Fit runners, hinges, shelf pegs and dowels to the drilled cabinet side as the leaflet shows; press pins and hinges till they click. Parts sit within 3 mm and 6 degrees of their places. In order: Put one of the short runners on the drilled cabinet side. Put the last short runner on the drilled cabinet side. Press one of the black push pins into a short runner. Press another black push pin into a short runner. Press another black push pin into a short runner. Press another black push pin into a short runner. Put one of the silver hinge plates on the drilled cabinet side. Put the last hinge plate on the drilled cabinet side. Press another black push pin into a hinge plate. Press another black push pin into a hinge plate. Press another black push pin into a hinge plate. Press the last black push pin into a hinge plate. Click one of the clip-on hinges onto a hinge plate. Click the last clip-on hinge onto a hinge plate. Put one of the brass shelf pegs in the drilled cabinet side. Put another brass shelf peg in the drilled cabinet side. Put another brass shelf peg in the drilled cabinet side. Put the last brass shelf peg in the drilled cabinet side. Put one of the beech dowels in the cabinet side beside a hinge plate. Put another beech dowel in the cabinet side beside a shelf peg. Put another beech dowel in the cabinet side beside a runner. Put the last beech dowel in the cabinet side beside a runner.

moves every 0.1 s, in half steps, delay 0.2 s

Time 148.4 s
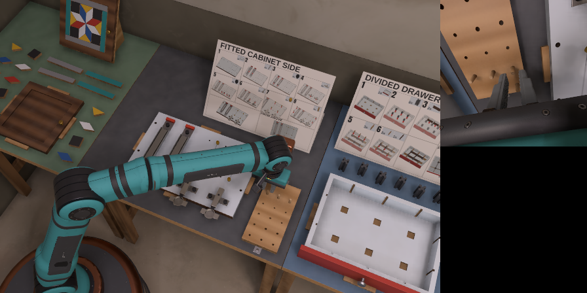C559 R536842415500600500408500539019

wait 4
R497512498
R497526498
R498534496
R499532497
R499522497
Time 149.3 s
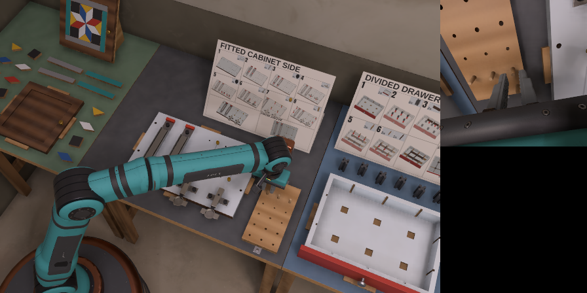C559 R536844415500600500408500539019

R498512499
hold
hold
R498498499500500500481
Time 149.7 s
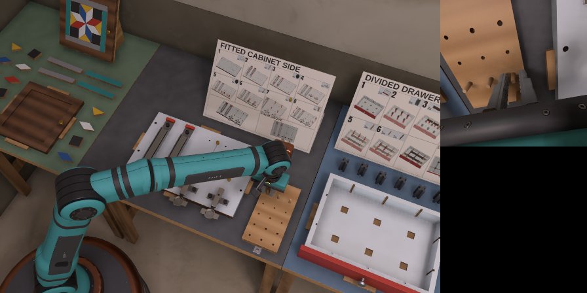C559 R536849415500600500408500539019

hold
hold
hold
R498494499
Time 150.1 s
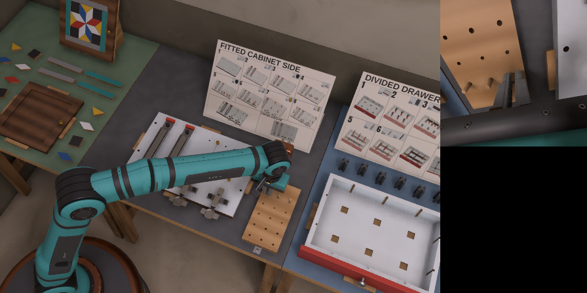C559 R536849415500600500408500539006

R498476499
R494454499
R471434502
R444426505
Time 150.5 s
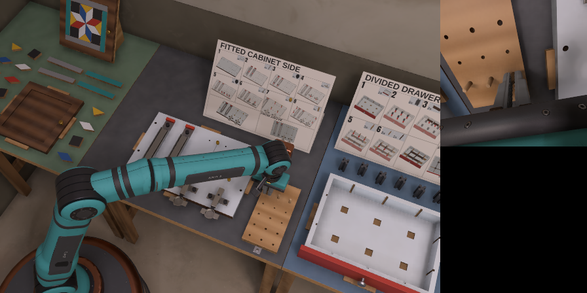C559 R536848415500600500408500539006

R413444508
R394470508
R398508508
R417532508
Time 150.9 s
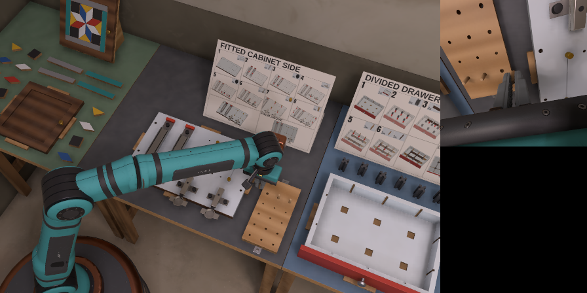C559 R527837416500600500408500539006

R449542505
R474538501
R489522498
hold
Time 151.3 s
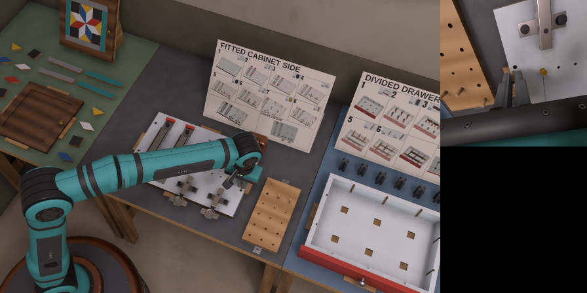C559 R514843418500600500408500539006

hold
R498498499
hold
hold
hold
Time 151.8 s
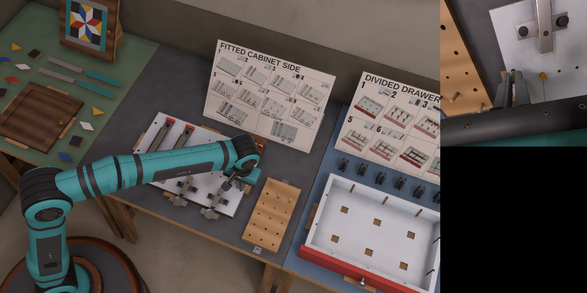C559 R514845418500600500408500539006

R498500499
R498504499
R498508499
R498508499
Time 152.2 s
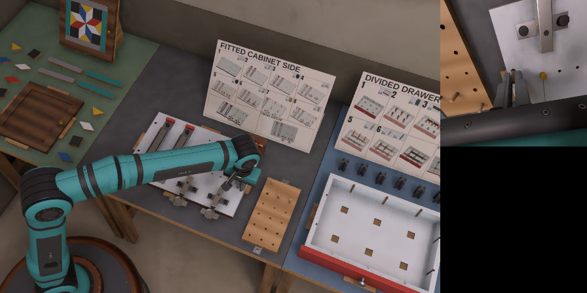C559 R514845418500600500408500539006

R498510499
R498512499
R498516499
R498514499
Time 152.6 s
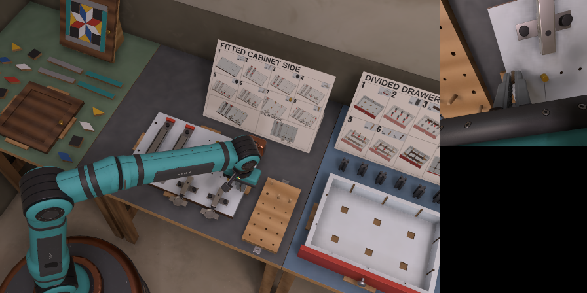C559 R514847418500600500408500539006

R498510499
hold
hold
R498500499500500500510
R498494499
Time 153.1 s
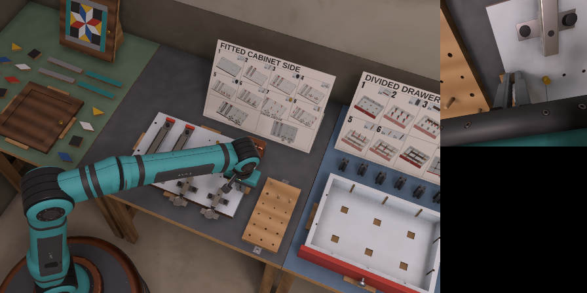C559 R514849418500600500408500539006

R498478499
R503456499
R527446506
R557448514500500500503
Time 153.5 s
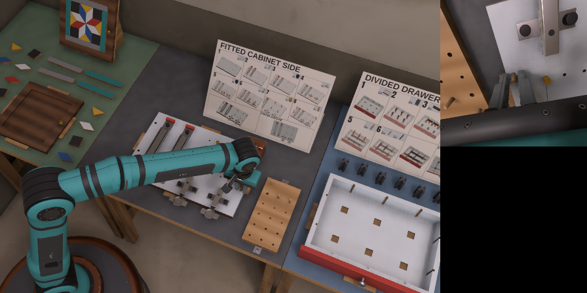C559 R514849418500600500408500539016

R587466522
R602482524
R600494523
R588500520
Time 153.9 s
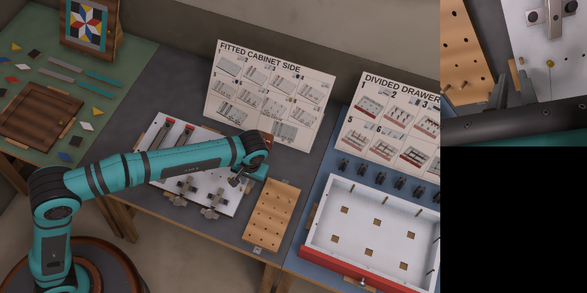C559 R522841420500600500408500539019

R564506516
R542508511
R520508505
hold
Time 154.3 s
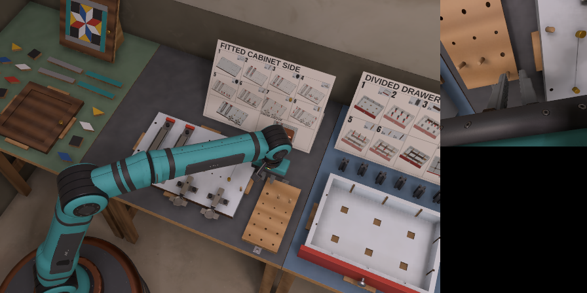C559 R537841424499600500408499539019

hold
R498496499
hold
hold
R498512499
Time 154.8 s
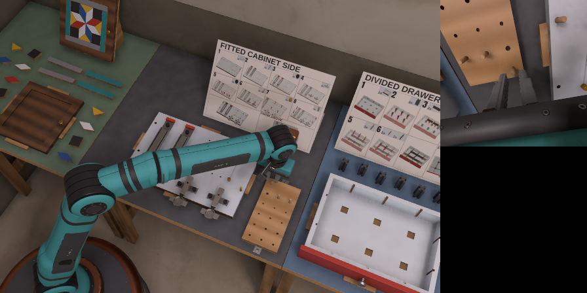C559 R540842424500600500408500539019

R499526497
R499536497
R499532497
R497522498
R497510498
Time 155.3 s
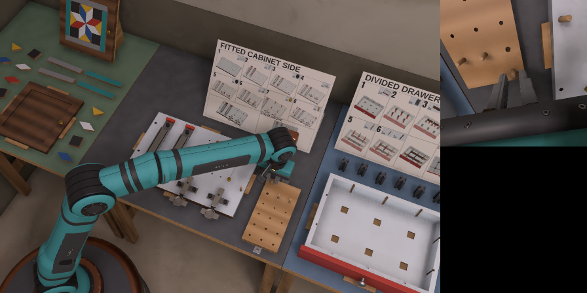C559 R540846424500600500408500539019

hold
hold
R498498499501500498481
hold
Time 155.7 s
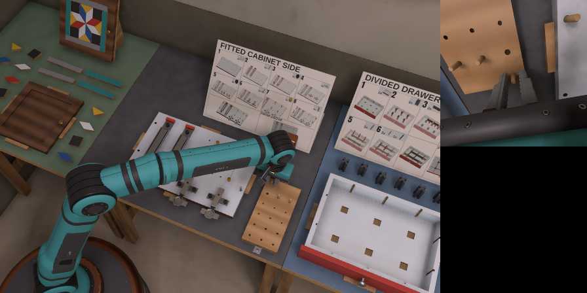C559 R540849424500600500408500539019

hold
hold
R498492499
R498474499
R494450503
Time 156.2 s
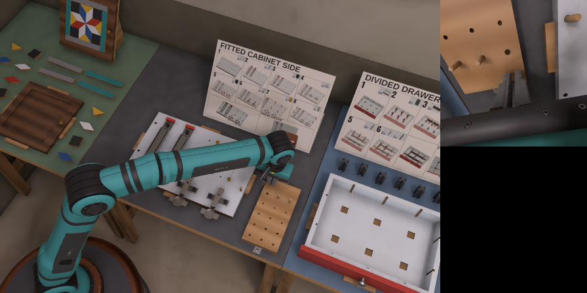C559 R540849424500600500408500539006

R481432526
R464426555500500500500
R446448586
R438474600
